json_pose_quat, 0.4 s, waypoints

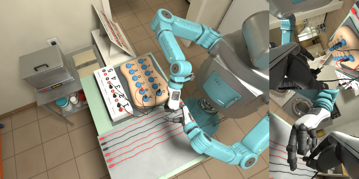R 494 -72 1129, 24 -16 -96, 57 82 1, 0, tips 15 35 124, 16 56 126, 6 45 63. L 485 -62 1111, 42 -78 -45, 85 51 -9, 50, tips 15 -2 124, 15 -91 125, 6 -44 74. Base. Camera 757 87 1896, -22 -39 -89, -83 56 -3
{"right": {"position": [0.494, -0.072, 1.129], "rotation": [0.141, 0.296, 0.944, -0.039], "gripper": 0.000, "thumb": [0.015, 0.035, 0.124], "index": [0.016, 0.056, 0.126], "middle": [0.006, 0.045, 0.063]}, "left": {"position": [0.485, -0.062, 1.111], "rotation": [0.435, 0.399, 0.753, -0.290], "gripper": 0.050, "thumb": [0.015, -0.002, 0.124], "index": [0.015, -0.091, 0.125], "middle": [0.006, -0.044, 0.074]}, "base": [0.000, 0.000, 0.000]}

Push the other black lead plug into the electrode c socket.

{"right": {"position": [0.489, -0.119, 1.131], "rotation": [0.154, 0.267, 0.951, -0.032], "thumb": [0.018, 0.059, 0.115], "index": [0.020, 0.033, 0.115]}, "left": {"position": [0.459, -0.026, 1.109], "rotation": [0.399, 0.377, 0.793, -0.265], "thumb": [0.015, -0.002, 0.125], "index": [0.015, -0.090, 0.126]}}
